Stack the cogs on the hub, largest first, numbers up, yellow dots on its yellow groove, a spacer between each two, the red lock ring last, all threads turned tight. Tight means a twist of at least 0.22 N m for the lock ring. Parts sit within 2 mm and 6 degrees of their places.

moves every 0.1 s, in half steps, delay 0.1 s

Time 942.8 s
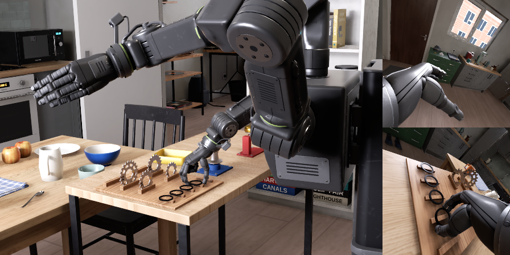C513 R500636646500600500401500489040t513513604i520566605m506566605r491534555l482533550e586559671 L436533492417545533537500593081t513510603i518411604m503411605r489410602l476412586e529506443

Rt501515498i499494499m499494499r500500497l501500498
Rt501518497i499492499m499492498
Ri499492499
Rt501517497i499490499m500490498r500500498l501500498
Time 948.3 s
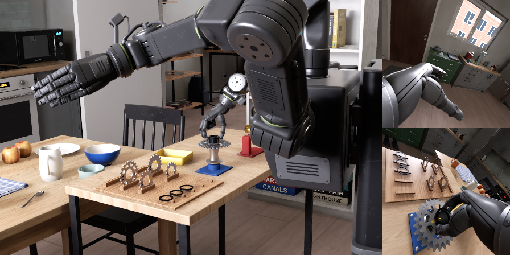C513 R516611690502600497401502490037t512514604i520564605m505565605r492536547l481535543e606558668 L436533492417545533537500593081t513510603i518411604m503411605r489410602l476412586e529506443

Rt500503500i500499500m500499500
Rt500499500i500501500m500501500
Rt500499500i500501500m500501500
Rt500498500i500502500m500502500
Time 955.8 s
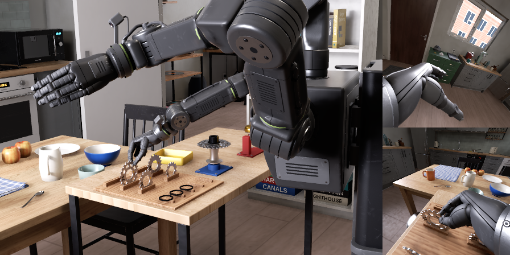C513 R451620651467582452417499556000t513532605i520545606m505545606r492534555l482533550e554556664 L436533492417545533537500593081t513510603i518411604m503411605r489410602l476412586e529507442

Rt501513494i498494497m500494496r500500499l500500499
Rt503524488i497490495m499489493r500500498l501500498
Rt504530483i496486493m498486491r500500497
Rl501500498
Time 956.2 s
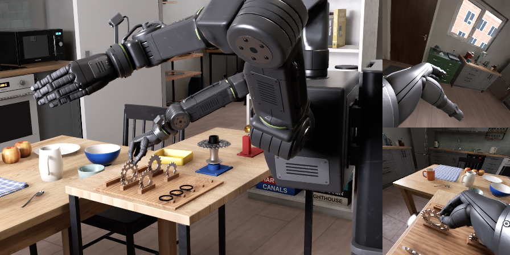C513 R451620651467582452417499556000t513535604i520544605m506544605r492534553l482533549e554556664 L436533492417545533537500593081t513510603i518411604m503411605r489410602l476412586e529507442

Ri496486493m498486491r500500498l501500498
Rm497486492r500500498l500500498
R502492499r500500498l500500498
R504482498
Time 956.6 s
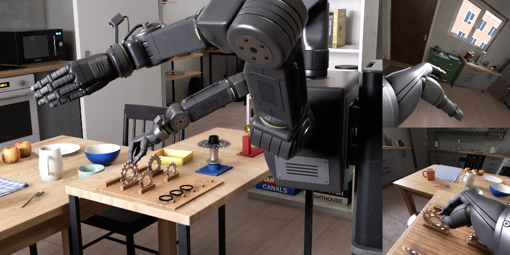C513 R451620651467582452417499556000t513535604i518544605m506544605r492533551l483533546e554556664 L436533492417545533537500593081t513510603i518411604m503411605r489410602l476412586e529507442

R507458501497502499500i498485492r500500498l500500498
R516434505492508497500
R529416512485514497500
R542410521478522496500i496487493m498485491r500501499l500501499e551464516
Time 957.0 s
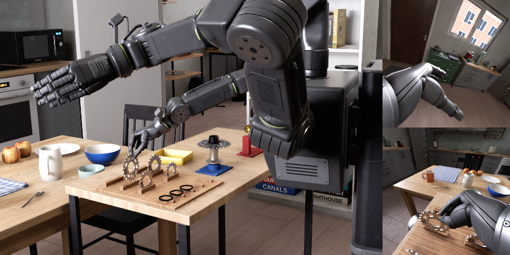C513 R452613652466581451419501558000t513535604i521543605m506544605r492533549l482533544e556554665 L436533492417545533537500593081t513510603i518411604m503411605r489410602l476412586e529507442

R558426531468532494500e568470519
R572448539460540491500
R582468546453544488500i497484492r499501499l500501499
R587478547452546489500
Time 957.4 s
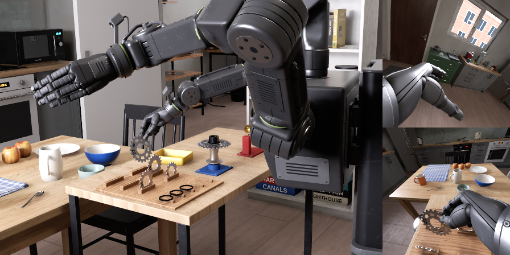C513 R461601657459572444432516571000t513536603i518545605m504543605r492534548l482534544e567549668 L436533492417544533537500593081t513510603i518411604m503411605r489410602l476412586e529507442

R589482546449548488500
R589482546450550490500
R589480546449550488500i496485493r500501499
R589480546452548489500
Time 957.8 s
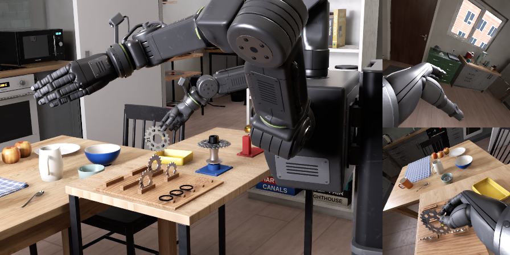C513 R476597665446557439455542579000t513535603i520544605m504543605r491535548l482535543e583550670 L436533492417544533537500593081t513510603i518411604m503411605r489410602l476412586e529507442

R588482545451548487500
R588486545452548489500t504527485i497483492m500487492
R588496545450550490500
R588508545450550490500
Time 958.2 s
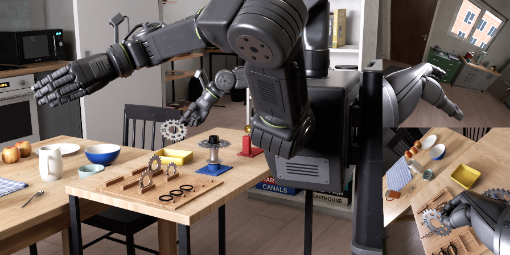C513 R492593674429542443484569570000t514535604i521544605m504543605r491536547l482535543e602555669 L436533492417545533537500593081t513510603i518411604m503411605r489410602l476412586e529507442

R587516543449548488500
R587520543449548488500i495486493
R586522541452548489500
R586522541452548489500
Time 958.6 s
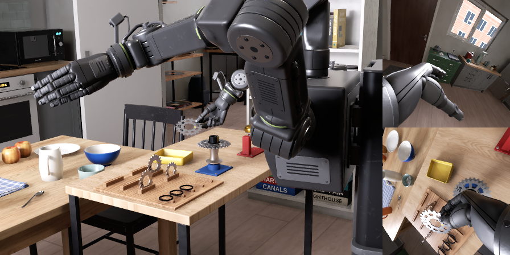C513 R507596682416531455507588547000t513535604i517545605m504543604r491536547l482535543e613560665 L436533492417545533537500593081t513510603i518411604m503411605r489410602l476412586e529507443

R588522540452548489500i499483491e556528473
R585522539452548489500e548528475
R577524537457544491500e540528477
R563528531464536491500t502528484m500489493
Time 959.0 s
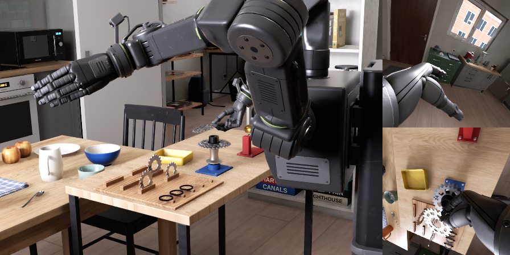C513 R521600690407526472522596516000t514535604i518545605m504542604r491536547l482535543e622565661 L436533492417544533537500593081t513510603i518411604m503411605r489410602l476412586e529507443

R541530519477524494500
R522528509
R507518501
hold
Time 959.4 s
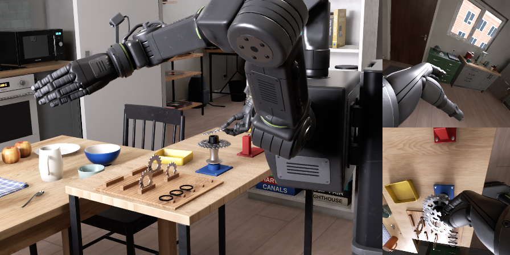C513 R526605693406526480526597504000t513535604i518545605m505542604r491536547l482535543e625566659 L436533492417545533537500593081t513510603i518411604m503411605r489410602l476412586e529506443

R501500497500500500500
hold
Rt501527485
hold
hold
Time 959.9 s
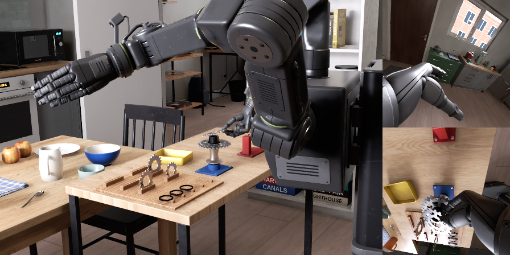C513 R526605693406526480526597503000t513535604i518544605m505543604r491536547l482535543e625566659 L436533492417545533537500593081t513510603i518411604m503411605r489410602l476412586e529506443

hold
R501498497
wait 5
R501500497505502502500
R501502497513502503500
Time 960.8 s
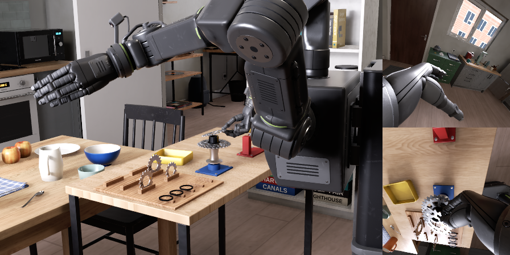C513 R526605693406526480526597503000t513535604i518544605m505543604r491536547l482535543e625566660 L436533492417545533537500593081t513510603i518411604m503411605r489410602l476412586e529506443

R501504497518504504500
R501504497522504507500
R501506497522504507500
R501506497519504506500
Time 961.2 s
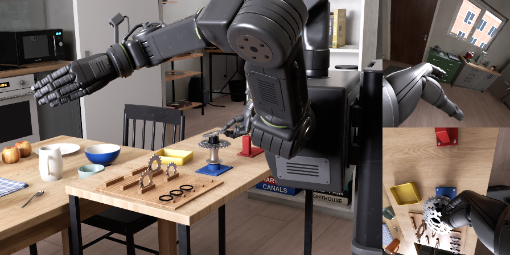C513 R526607693404525485523596515000t513535604i518544605m505543604r491536547l482535543e627567658 L436533492417545533537500593081t513510603i518411604m503411605r489410602l476412586e529506443

R501506497
R501504497
R501504497
R501504497
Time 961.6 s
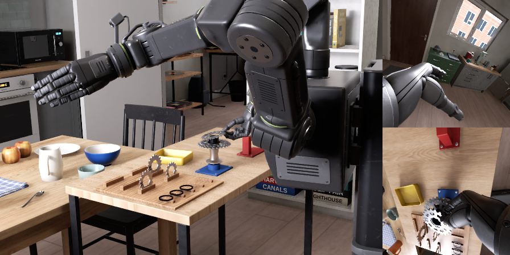C513 R526608693404524487522596519000t513535604i518544605m505543604r491536547l482535543e628568657 L436533492417545533537500593081t513510603i518411604m503411605r489410602l476412586e529506443

R504502498
hold
R506500499501500502500
R506500499500500504500
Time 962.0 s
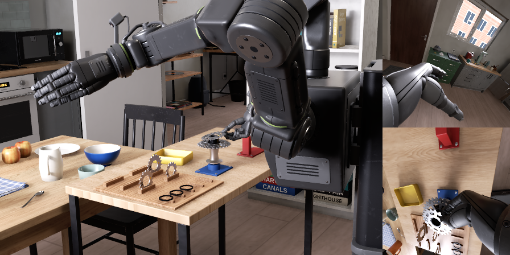C513 R526608693404524487522596519000t513535604i518544605m505543604r491536547l482535543e629568657 L436533492417545533537500593081t513510603i518411604m503411605r489410602l476412586e529506443

R506504499500500509500t500527485m499488493
R506506499499500512500
R506506499499500512500
hold
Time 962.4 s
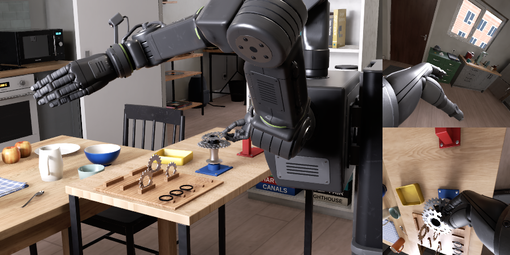C513 R526609693403519487516597519000t512535603i518544605m505543605r491536547l482535543e630569656 L436533492417545533537500593081t513510603i518411604m503411605r489410602l476412586e529506443

R504500500500500504500
hold
hold
R504498498
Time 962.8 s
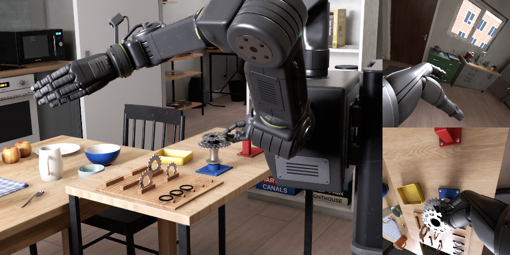C513 R526609693402517487514597519000t512535603i518544605m505543605r491536547l482535543e630569656 L436533492417545533537500593081t513510603i518411604m503411605r489410602l476412586e529506443

hold
hold
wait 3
Rt500514494i499491496m500493497
R506496499t499500500i500499500m500499500
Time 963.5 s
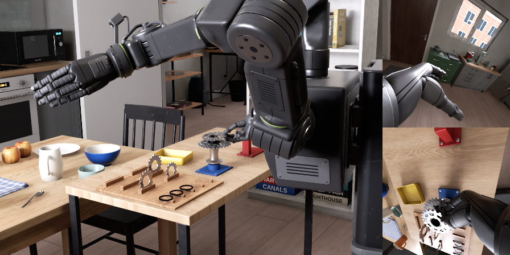C513 R526609693402517487514597519000t512535604i518544605m505543605r491536547l482535543e630569656 L436533492417545533537500593081t513510603i518411604m503411605r489410602l476412586e529506443

R509496500t500499500i500501500m500501500
R512496501t500499500i500502500m500502500
R517496502t500499499i500502499m500502499e509512491
R521496502i500502500
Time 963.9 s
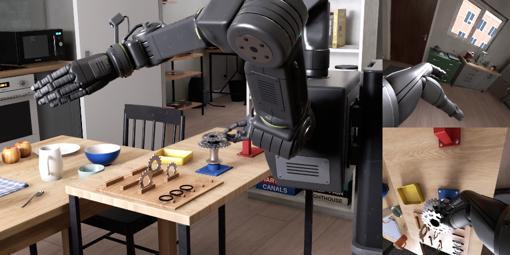C513 R528609693402517487514597519001t512532604i518546605m505545606r491536547l482535543e631569655 L436533492417545533537500593081t513510603i518411604m503411605r489410602l476412586e529506443

R527492504
R529490503503498501500t500497500i500503500m500504500r500499502l500499502
R527486504514488502500t501496501i501504500m500505500r500498505l500498504
R520484503530478505500t501496501r500500504l500499503
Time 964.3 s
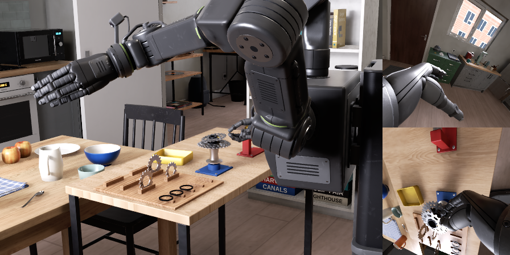C513 R533608694402517486514597521007t512530604i518549605m505549605r491534549l482534545e634572652 L436533492417544533537500593081t513510603i518411604m503411605r489410602l476412586e529506443

R510484502546466506500t501493501i501506501m500507501r500500502
R502486499556460507500t500496500i501503500m500504500r500500502l501500501
R497486499560456507500t500492500i501507500m500508500e504520491
R495486498561456509500t500488500i501511500m500511500l500500501
